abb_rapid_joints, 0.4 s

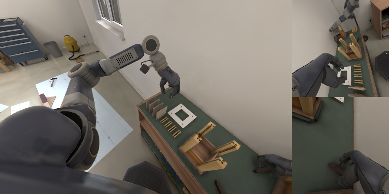R joints 72 59 -73 42 73 -72 -70, 421 -568 69, -30 -20 -93, 77 53 -36, 33, tips 15 22 124, 23 71 125, 6 71 125, -10 40 66, -22 39 60. L joints 38 87 -71 89 111 -81 -41, 455 69 387, 0 0 -100, 4 100 0, 20, tips 15 -29 124, 23 -64 125, 6 -64 125, -10 -41 66, -22 -39 60. Torso joints 676. Base. Camera 105 30 753, 59 27 -76, 41 -91 0
T_ROB_R: MoveAbsJ [72.1,59.4,-73.3,41.7,73.0,-71.7,-69.9], vmax, fine, tool0;
T_ROB_R: g_MoveTo 33.5;
T_ROB_R: Set_thumb [14.9,22.5,124.1];
T_ROB_R: Set_index [23.2,70.9,125.1];
T_ROB_R: Set_middle [6.3,70.9,125.1];
T_ROB_R: Set_ring [-10.0,40.4,65.8];
T_ROB_R: Set_little [-21.6,39.0,59.8];
T_ROB_L: MoveAbsJ [38.5,87.0,-70.5,89.0,111.1,-81.3,-40.6], vmax, fine, tool0;
T_ROB_L: g_MoveTo 19.7;
T_ROB_L: Set_thumb [15.0,-29.4,124.1];
T_ROB_L: Set_index [23.3,-63.7,124.9];
T_ROB_L: Set_middle [6.4,-64.3,125.3];
T_ROB_L: Set_ring [-10.3,-40.7,66.3];
T_ROB_L: Set_little [-21.5,-38.5,59.8];
Set_torso [676.0];
Set_base [0.0,0.0,0.0];

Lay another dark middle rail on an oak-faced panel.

T_ROB_R: MoveAbsJ [72.0,58.9,-73.2,41.3,72.8,-70.9,-70.4], vmax, fine, tool0;
T_ROB_R: g_MoveTo 33.4;
T_ROB_R: Set_thumb [14.5,22.7,124.1];
T_ROB_R: Set_index [23.1,70.6,125.0];
T_ROB_R: Set_middle [6.3,70.1,125.0];
T_ROB_R: Set_ring [-10.1,40.3,65.3];
T_ROB_R: Set_little [-21.4,39.0,59.9];
T_ROB_L: g_MoveTo 19.9;
T_ROB_L: Set_thumb [15.1,-29.1,124.1];
T_ROB_L: Set_index [23.4,-63.8,124.9];
T_ROB_L: Set_middle [6.4,-64.4,125.3];
T_ROB_L: Set_little [-21.2,-38.6,60.0];
Set_base [0.1,0.1,0.0];
